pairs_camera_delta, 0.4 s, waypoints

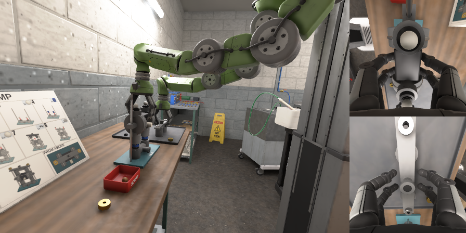R -81 46 1101, -6 98 18, 98 9 -17, 44, tips 19 -30 146, 18 30 146, -18 30 146, -18 -30 147. L -144 -1 747, -7 99 11, -98 -9 17, 47, tips 19 31 146, 18 -32 145, -18 -32 146, -18 31 146. Base. Camera 318, 6 -98 -18

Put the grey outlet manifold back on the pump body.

R: position x=+1 y=+0 z=+0 grip=-1 thumb thumb_x=+0 thumb_y=+0 thumb_z=+0 index index_x=+0 index_y=+0 index_z=+0 middle middle_x=+0 middle_y=+0 middle_z=+0 ring ring_x=+0 ring_y=+0 ring_z=+0 | L: position x=+0 y=+8 z=+1 rotation rx=+0.2 ry=+0.0 rz=+0.1 grip=-15 thumb thumb_x=+0 thumb_y=-34 thumb_z=-14 index index_x=-1 index_y=+50 index_z=-27 middle middle_x=-1 middle_y=+50 middle_z=-25 ring ring_x=-1 ring_y=-50 ring_z=-28 | base forward=+0 left=+0 turn_left=+0.0
